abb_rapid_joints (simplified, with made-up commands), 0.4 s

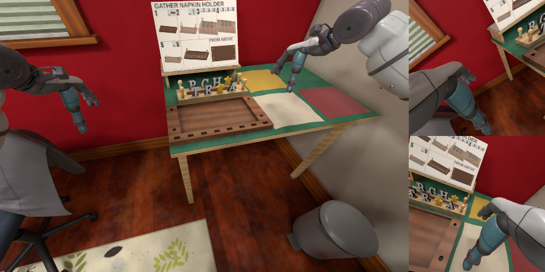R joints 82 74 -30 108 69 -73 40, 746 -463 166, 5 18 -98, 99 -16 2, 119, tips 21 -14 152, 30 130 154, 6 130 155. L joints 82 49 -27 120 48 -98 40, 730 278 135, 0 0 -100, -100 0 0, 119, tips 22 14 152, 30 -130 154, 6 -130 154. Torso joints 272. Base. Camera 256 -18 458, 65 -15 -75, -23 -97 0
T_ROB_R: MoveAbsJ [82.4,73.8,-30.4,108.5,68.8,-72.7,39.8], v10, fine, tool0;
T_ROB_R: g_MoveTo 119.0;
T_ROB_R: Set_thumb [21.3,-13.6,151.9];
T_ROB_R: Set_index [29.9,129.6,153.6];
T_ROB_R: Set_middle [5.7,130.3,154.5];
T_ROB_L: MoveAbsJ [81.8,49.0,-27.0,120.0,47.6,-98.3,39.9], v10, fine, tool0;
T_ROB_L: g_MoveTo 119.0;
T_ROB_L: Set_thumb [21.5,13.6,151.9];
T_ROB_L: Set_index [29.9,-129.6,153.6];
T_ROB_L: Set_middle [5.8,-130.1,154.5];
Set_torso [272.0];
Set_base [0.0,0.0,0.0];

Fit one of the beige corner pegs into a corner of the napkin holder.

T_ROB_R: MoveAbsJ [92.2,66.3,-39.7,101.2,65.6,-74.1,35.4], v200, fine, tool0;
T_ROB_R: Set_thumb [21.2,-13.5,151.9];
T_ROB_R: Set_index [30.0,129.5,153.6];
T_ROB_R: Set_middle [5.7,130.2,154.5];
T_ROB_L: MoveAbsJ [81.7,49.0,-26.9,120.0,47.6,-98.2,39.9], v10, fine, tool0;
Set_base [0.1,0.0,0.0];
